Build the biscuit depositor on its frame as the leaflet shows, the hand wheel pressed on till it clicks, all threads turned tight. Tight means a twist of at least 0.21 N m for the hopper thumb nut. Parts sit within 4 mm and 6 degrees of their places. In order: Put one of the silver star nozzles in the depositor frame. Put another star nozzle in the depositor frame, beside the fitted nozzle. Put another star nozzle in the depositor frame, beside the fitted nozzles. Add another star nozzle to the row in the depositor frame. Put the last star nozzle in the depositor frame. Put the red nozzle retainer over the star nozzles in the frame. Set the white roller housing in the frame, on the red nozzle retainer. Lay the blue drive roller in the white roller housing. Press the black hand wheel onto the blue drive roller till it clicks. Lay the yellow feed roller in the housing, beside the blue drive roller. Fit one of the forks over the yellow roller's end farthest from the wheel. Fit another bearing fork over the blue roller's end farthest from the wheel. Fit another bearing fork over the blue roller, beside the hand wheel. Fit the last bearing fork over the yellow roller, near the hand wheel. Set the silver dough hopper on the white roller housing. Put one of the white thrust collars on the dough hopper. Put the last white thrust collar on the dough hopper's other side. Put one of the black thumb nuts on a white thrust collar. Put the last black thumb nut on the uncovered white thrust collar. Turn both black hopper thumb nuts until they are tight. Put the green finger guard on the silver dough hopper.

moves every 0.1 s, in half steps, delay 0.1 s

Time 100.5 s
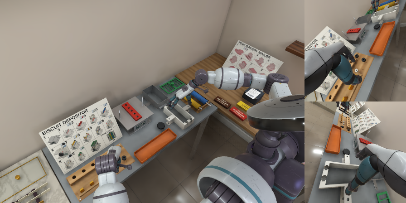C547 R560768492499600501404499472119t521486652i530630654m506630654e695702482 L464766379500600500507500400040t522484653i522401655m509446593e494747250

R500500500
hold
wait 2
Ri498500500m500488500
Ri495500500m500459491
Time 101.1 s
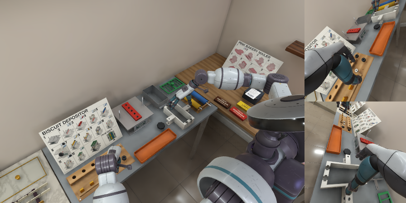C547 R560768492500600500404500472119t521486652i530630654m506630654e695702482 L464766379500600500507500400040t522484653i522401655m509446593e494747250

Ri493500499m501434465
Ri494500499m502443445
Rm500472455
Rm500492480
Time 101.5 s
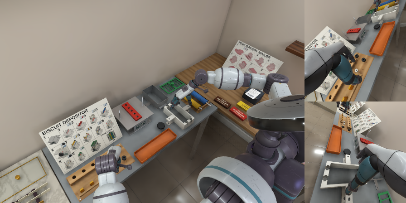C547 R560768492500600500404500472089t521486652i524629653m507563619e695702482 L464766379500600500507500400040t522484653i522401655m509446593e494747250

Rm501498492
Rm501498494
hold
hold
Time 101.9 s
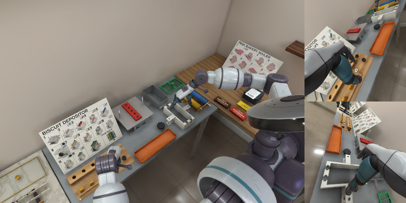C547 R560768492500600500404500472085t522486652i522629653m508555594e695702482 L464766379500600500507500400040t522484653i522401655m509446593e494747250

hold
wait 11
R500520500 Lt500499500i500501500
R498540498 Lt500496500i500504500
R498548498 Lt500492500i500508500
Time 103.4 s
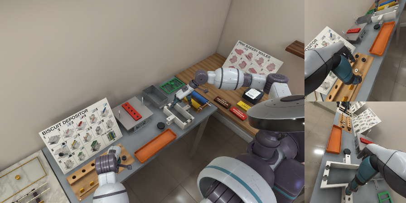C547 R560769492500600500404500472085t522486652i522629653m508554593e695703482 L464766379500600500507500400040t522484653i522401655m509446593e494747250

R498540500 Lt500490500i501510500
R500534500 Lt500489500i501510500
R502532500 Lt500490500i501511500
R500530500 Lt500491500i501506500
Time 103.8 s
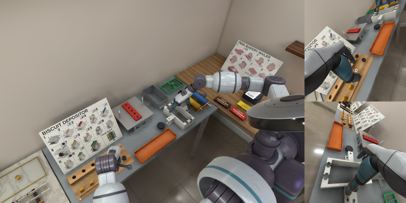C547 R559778492500600500404500472085t522486652i522629653m508554593e693706481 L464766379500600500507500400024t522473654i522411655m509446593e494747250

R500532500 Lt500496500i500505500
R500532500 Lt500500499i500502500
R500526500 Lt500496499i501507499m500500499
R500514500 Lt500499500i500501500m500500501
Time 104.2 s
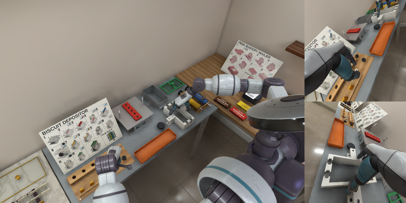C547 R560786492500600500404500472085t522486652i522629653m508554593e693710481 L464766379500600500507500400014t522466653i523419655m509446593e494747250

Lt500498499i500503499m499500500
Lt499500500i499498500m500500501
hold
Lt500500501
hold
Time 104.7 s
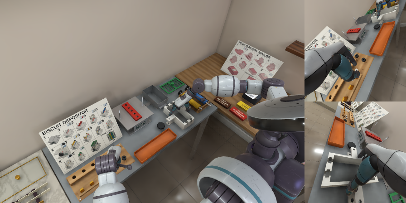C547 R560787492500600500404500472085t522486652i522630652m508554593e693710481 L464766379500600500507500400011t521464653i523420655m509446593e494747250

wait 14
Rt500502500i500491502
Rt500505501i500488502
Rt500505501i500494502
Rt500505501i500496501
Rt500522504i500479503m500500498
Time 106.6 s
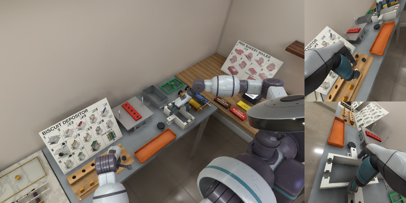C547 R560787492500600500404500472080t521489652i522624654m508554593e693710481 L464766379500600500507500400011t521464653i523420655m509446593e494747250

Rt501538504i502461502m500499496
Rt502549502i503451500
Rm500500496
Ri503452499m500500496
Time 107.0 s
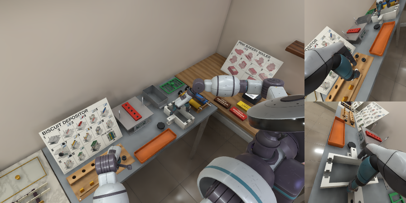C547 R560787492500600500404500471075t521492653i522622654m508554590e693710481 L464766379500600500507500400011t521464653i523420655m509446593e494747250

Rt503548501i503452499m500500496
Rm500500496
hold
R498496500m500500496
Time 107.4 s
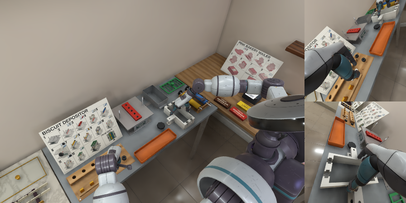C547 R560787492500600500404500471075t521492653i522621654m508554584e692710481 L464766379500600500507500400011t521464653i523420655m509446593e494747250

R498474500
R498442500m500501497
R498408502
R498388498
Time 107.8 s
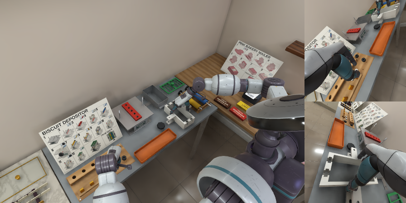C547 R559782492500600500404500472074t522493653i522621654m509554580e693708481 L464766379500600500507500400011t521464653i523420655m509446593e494747250

R492384497m500501499e500462512
R479388497500500500500e488466516
R463396495e468476518
R445402493e449484523
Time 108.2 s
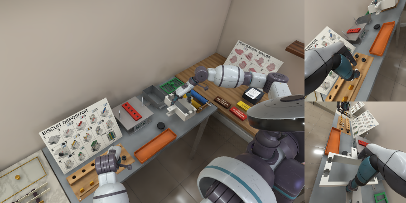C547 R558759492500600501404500472075t522493653i522621654m508556579e693701483 L465766379500600500507500400011t521464653i523420655m509446593e494747250

R426414494e429490526
R414432492e413498526
R402444491e402500523
R396460490e394500521
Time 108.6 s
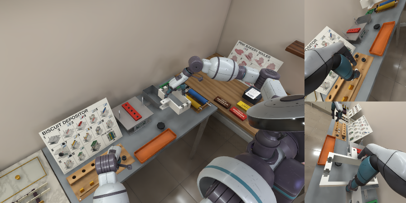C547 R543741490500600500404500472075t522493653i522621654m508556579e679699488 L464766379500600500507500400011t521464653i523420655m509446593e494747250

R393474488e391502517
R391478489e390502511
R391480489e390498505
R389480489e391494499
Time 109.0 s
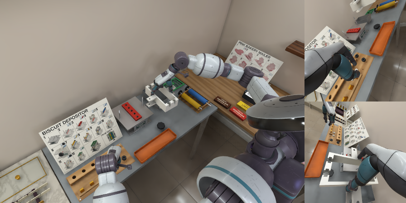C547 R520735488501600499404500472075t522493653i522621654m508556579e655699492 L464766379500600500507500400011t521464653i523420655m509446593e494747251

R391482489e390492495
R391482489e391492489
R390482491e391488485
R394488490502498502500t500546501e394486480
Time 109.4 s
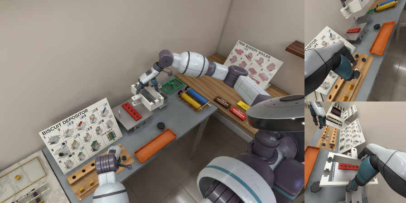C547 R497731486501600499404500471075t522493653i522621654m508556579e631698491 L464766379500600500507500400011t521464653i523420655m509446593e494747251

R404512491e406498476
R420532493e426510476
R455542496e459518483
R486538500e491518491
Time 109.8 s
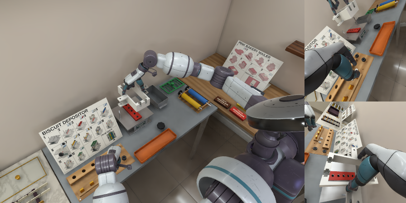C547 R474735483501600499404501470075t522493653i522621654m508556579e609698485 L464766379500600500507500400011t521464653i523420655m509446593e494747250

R502522502e504512497
Re504504499
R502498500
hold
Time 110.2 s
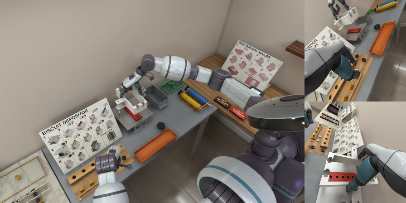C547 R474739484500600500404500471075t522493653i522621654m508556579e609700485 L465766379500600500507500400011t521464653i523420655m509446593e494747250

hold
R500500498
R500510500500496498500
R498520498498492498500
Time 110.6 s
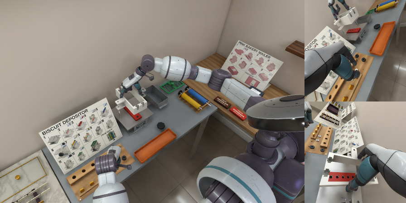C547 R473740483500600500404500471075t522493653i522621654m508556579e609700485 L464766379500600500507500400011t521464653i523420655m509446593e494747250

R498518498
R500508500
R500502502
R502504500
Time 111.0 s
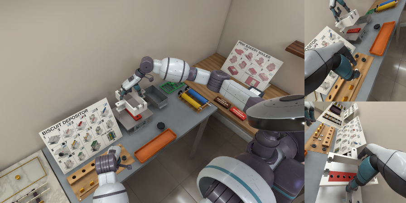C547 R473744483501600499406501467075t522493653i522621654m508556579e608702484 L464766379500600500507500400011t521464653i523420655m509446593e494747250

R502506498
R502504498
R500504500
R500504500
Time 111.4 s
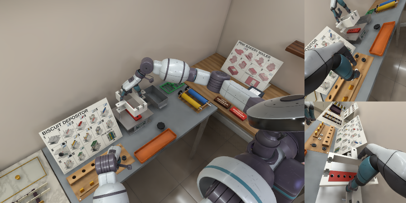C547 R473746483501600499405501467075t522493653i522621654m508556579e608703483 L464766379500600500507500400011t521464653i523420655m509446593e494747250

hold
hold
hold
hold
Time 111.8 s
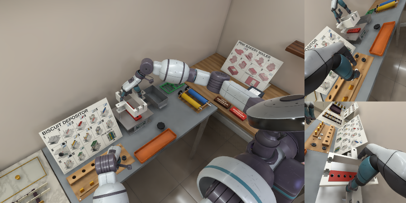C547 R473747483501600499405501467075t522493653i522621654m508556579e608703483 L464766379500600500507500400011t521464653i523420655m509446593e494747250

R502518500
R502538500
R502546498t499546501i504451499
R500536498e499512496
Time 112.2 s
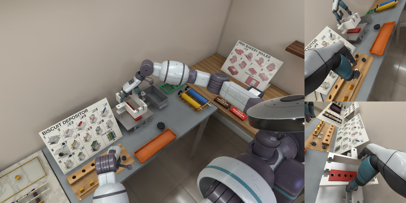C547 R473751483501600499405501467075t522493653i522621654m508556579e608706483 L464766379500600500507500400011t521464653i523420655m509446593e494747250

R500530498e497508496
R500528500e497512496
R502536500e499516496
R500540498
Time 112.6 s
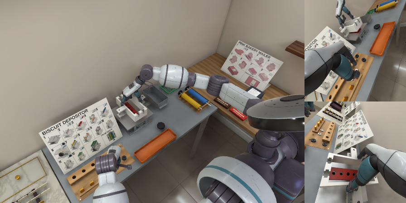C547 R473759483501600499405501467075t521493653i523621655m508556579e608709481 L464766379500600500507500400011t521464653i523420655m509446593e494747250

R500530498
R502520498
R502508500
Rt502546501
